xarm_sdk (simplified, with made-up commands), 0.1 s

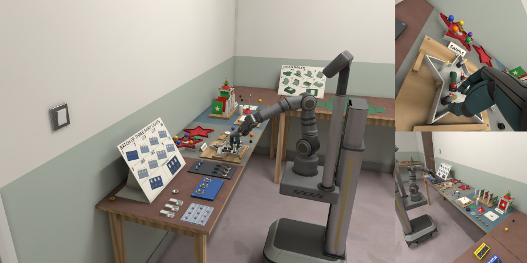R 461 96 841, 0 1 -100, 86 -50 0, 17, tips 12 19 105, 13 59 106, 5 37 66. Base. Camera 28 1827 1640, 33 -87 -37, -93 -36 -1
arm.set_servo_cartesian([461.4, 95.9, 840.5, -179.9, -0.3, 59.9])
arm.set_gripper_position(174)
arm.move_thumb(12.2, 19.2, 104.9)
arm.move_index(12.9, 59.4, 105.8)
arm.move_middle(4.8, 37.3, 65.9)
base.move(0.0, 0.0, 0.0)

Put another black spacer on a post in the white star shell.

arm.set_servo_cartesian([453.0, 56.0, 876.3, -180.0, -0.3, 56.4])
arm.set_gripper_position(181)
arm.move_thumb(12.4, 18.7, 104.9)
arm.move_index(12.8, 59.8, 105.8)
arm.move_middle(5.0, 37.1, 65.3)
